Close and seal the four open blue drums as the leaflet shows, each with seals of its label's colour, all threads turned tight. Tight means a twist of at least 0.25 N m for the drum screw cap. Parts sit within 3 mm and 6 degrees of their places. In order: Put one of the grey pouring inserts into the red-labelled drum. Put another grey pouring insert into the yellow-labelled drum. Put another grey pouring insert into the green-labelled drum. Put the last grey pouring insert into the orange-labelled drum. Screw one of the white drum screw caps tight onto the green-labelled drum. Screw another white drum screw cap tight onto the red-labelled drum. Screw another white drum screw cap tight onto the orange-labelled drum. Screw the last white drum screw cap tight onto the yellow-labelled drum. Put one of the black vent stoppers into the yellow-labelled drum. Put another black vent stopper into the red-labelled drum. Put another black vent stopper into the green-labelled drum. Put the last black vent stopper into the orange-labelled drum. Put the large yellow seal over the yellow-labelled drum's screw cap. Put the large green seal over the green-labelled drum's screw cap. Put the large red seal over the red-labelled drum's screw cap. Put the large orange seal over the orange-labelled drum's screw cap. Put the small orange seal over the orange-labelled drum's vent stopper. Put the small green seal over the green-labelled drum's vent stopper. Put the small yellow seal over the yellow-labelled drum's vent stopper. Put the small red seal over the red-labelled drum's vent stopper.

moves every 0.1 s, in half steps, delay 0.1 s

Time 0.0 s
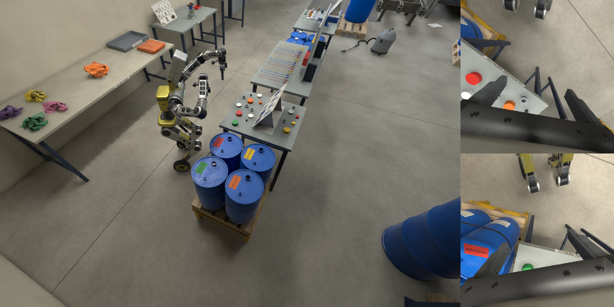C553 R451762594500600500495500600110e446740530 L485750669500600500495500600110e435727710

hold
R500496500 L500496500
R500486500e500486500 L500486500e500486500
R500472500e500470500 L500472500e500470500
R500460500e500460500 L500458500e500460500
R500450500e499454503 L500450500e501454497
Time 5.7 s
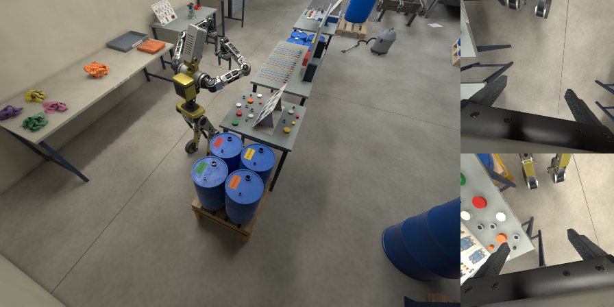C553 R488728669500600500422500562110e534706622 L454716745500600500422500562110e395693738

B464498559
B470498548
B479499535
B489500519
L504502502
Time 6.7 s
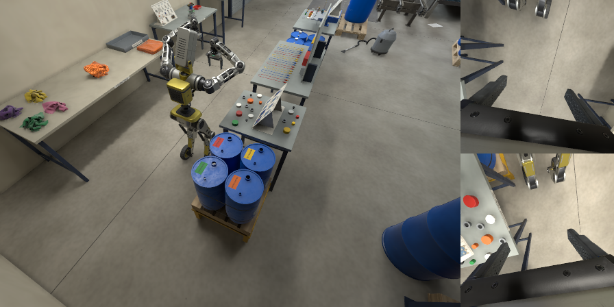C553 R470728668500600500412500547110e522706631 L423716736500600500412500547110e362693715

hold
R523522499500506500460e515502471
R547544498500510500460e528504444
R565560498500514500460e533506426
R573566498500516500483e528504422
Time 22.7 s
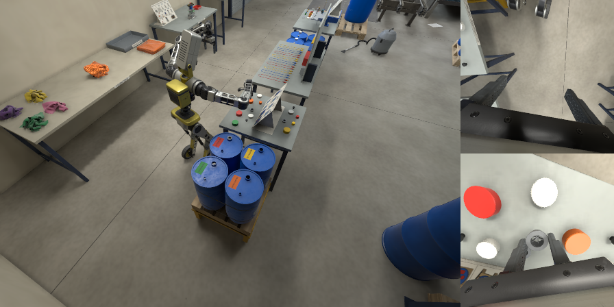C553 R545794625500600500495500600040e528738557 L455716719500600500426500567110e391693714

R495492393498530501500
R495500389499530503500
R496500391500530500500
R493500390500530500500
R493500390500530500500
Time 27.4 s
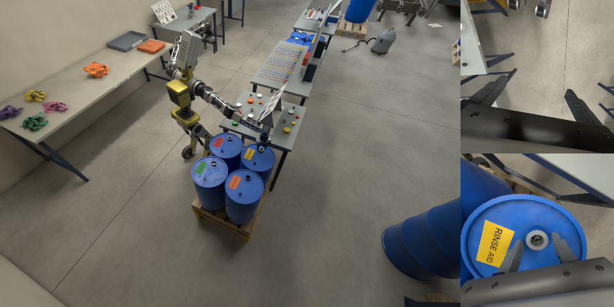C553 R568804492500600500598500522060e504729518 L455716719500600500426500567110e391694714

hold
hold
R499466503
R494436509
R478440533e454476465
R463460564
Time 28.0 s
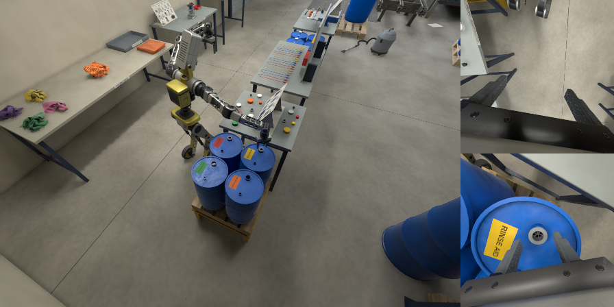C553 R566795495500600500598500522060e498725514 L455716719500600500426500567110e391693714

R453480583
R446492590
R446500594
R446502594e462488486
R445502595
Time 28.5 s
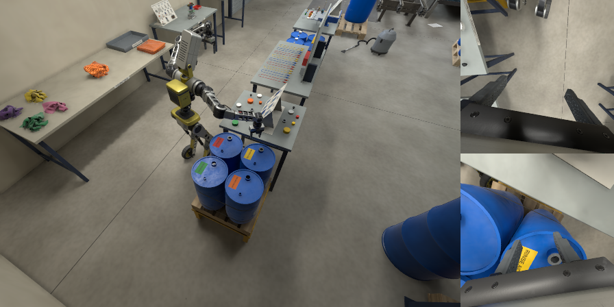C553 R553792519501600499598500522060e484718507 L455716719500600500426500567110e391693714

R445500595
R444500593
R446502594e494496499
R456502598
R468502602
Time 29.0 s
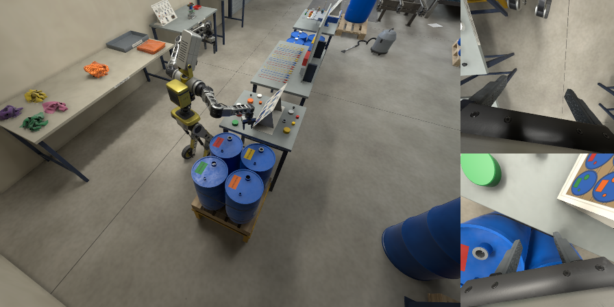C553 R540792542501600500598499522060e480715507 L455716719500600500426500567110e391693714

R486502604
R508500604
R524500604
R532500601
R535500601
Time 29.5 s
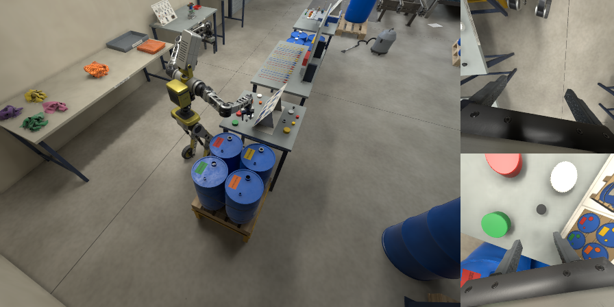C553 R541792570500600500598500522060e495719513 L455716719500600500426500567110e391693714

R535500601
R535502601
R535502601
R535500601
R535500599
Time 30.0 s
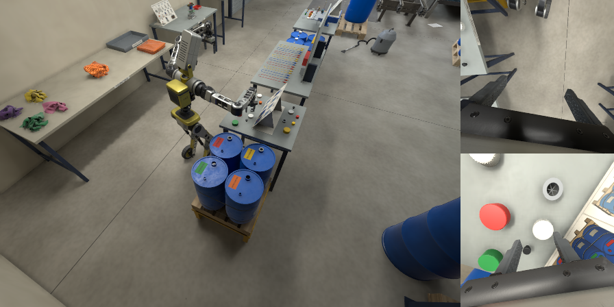C553 R550792597500600500598500522060e516731531 L455716719500600500426500567110e391693714

R534500593e545528588
R529500581e535516580
R518498550
R505500518
R500500500
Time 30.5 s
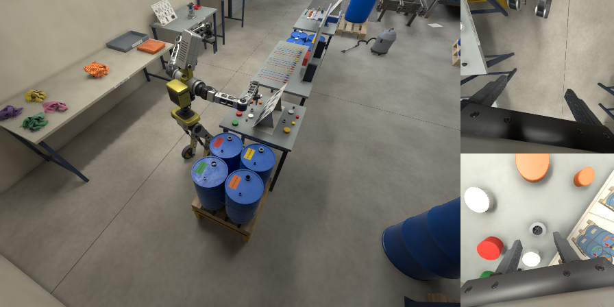C553 R557792616500600500598500522060e527738551 L455716719500600500426500567110e391693714

hold
hold
hold
R500514500
R502528499
R502538499
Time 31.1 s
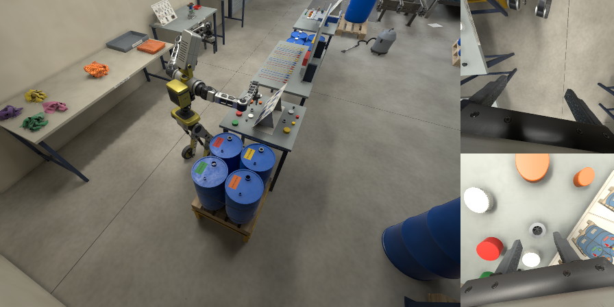C553 R557794616500600500598500522060e526738551 L455716719500600500426500567110e391693714

R500542500
R498540501
R500534500
R500524500
R500516500
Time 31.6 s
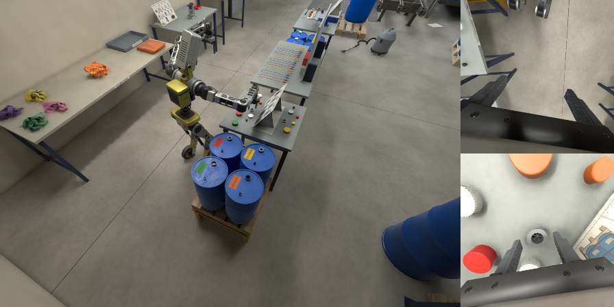C553 R557804616500600500598500522060e526741551 L455716719500600500426500567110e391693714

R500508500
hold
hold
R500500500500500500467
hold
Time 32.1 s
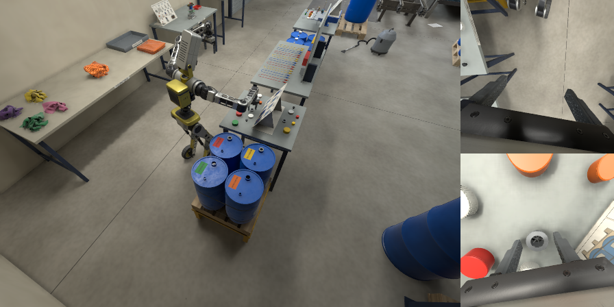C553 R557805616500600500598500522048e526741552 L455716719500600500426500567110e391693714

hold
hold
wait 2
R500474500
R500448500
R500436500
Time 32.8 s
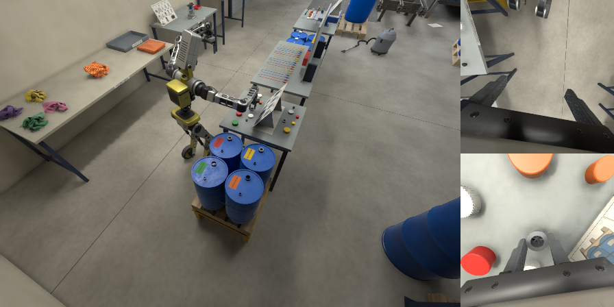C553 R557800616500600500598500522040e526740551 L455716719500600500426500567110e391693714

R500442500
R500464500
hold
hold
hold
B498500500
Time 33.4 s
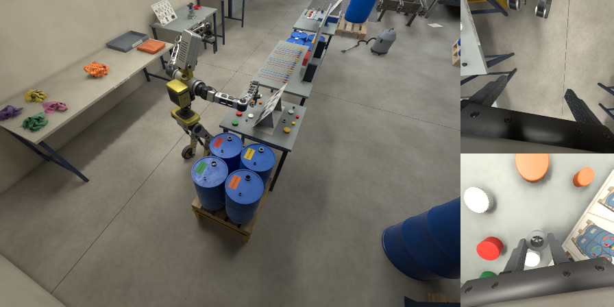C553 R557792616500600500598500522040e527738551 L455716719500600500426500567110e391693714

B494500502
B489500505
B484500508
B478500511
B472500514
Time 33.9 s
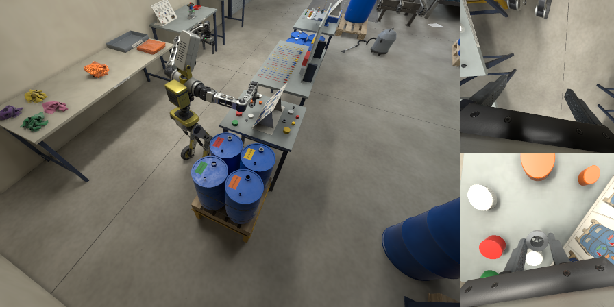C553 R553792615500600500597500524040e523738549 L450716716500600500425500566110e384693708

B466499516
B461499518
B457499521
R498498501 B453499523
R499498503 B448499525
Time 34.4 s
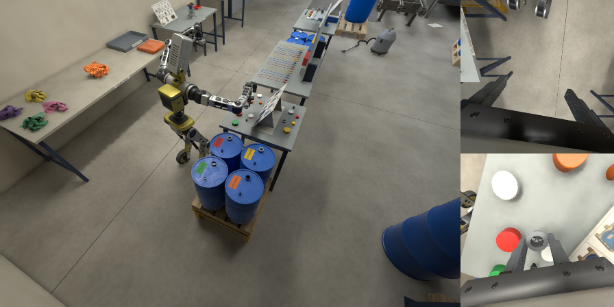C553 R539792610500600500595500530040e513738541 L429716703500600500421500561110e363693690

B444499527
B440499529
B437498530
B434498531
L499498498 B432498533
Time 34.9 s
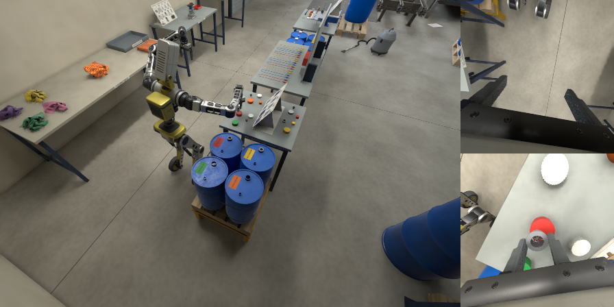C553 R518792599500600500592500540040e499738528 L398716681500600500415500552110e333693659

B430498534
B428497535
L500500500 B427497535
B426497536
B425498536
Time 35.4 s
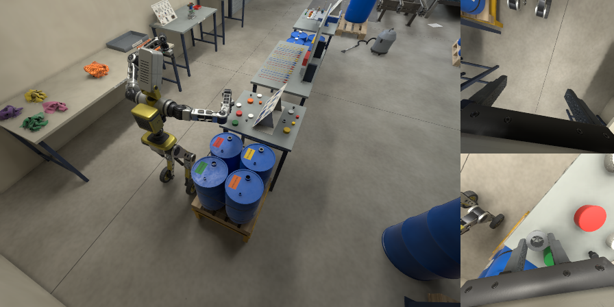C553 R493792583500600500586500552040e484738510 L364716648500600500409500541110e302693619

B425498536
B426498536
B427497535
B429498534
B431498533
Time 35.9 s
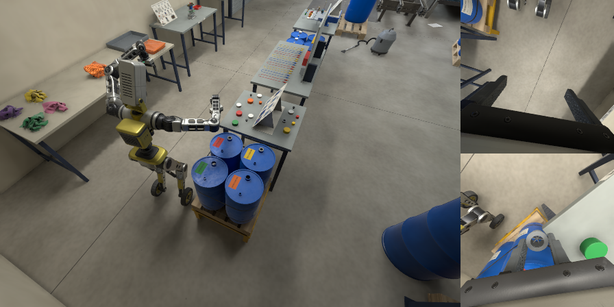C553 R470792564500600500578500563040e471738490 L333716611500600500404500528110e276694573

B433498533
B435498532
B438498530
B442499528
B446499526
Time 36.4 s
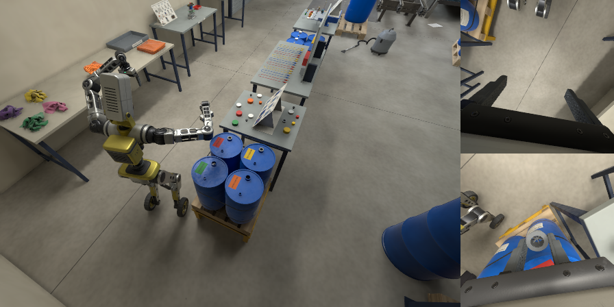C553 R452792544500600500570500572040e462738471 L311716575500600500401500516110e259694532

B450499524
B454499522
B458499520
B464499517
R502502499 L503500501 B469500515
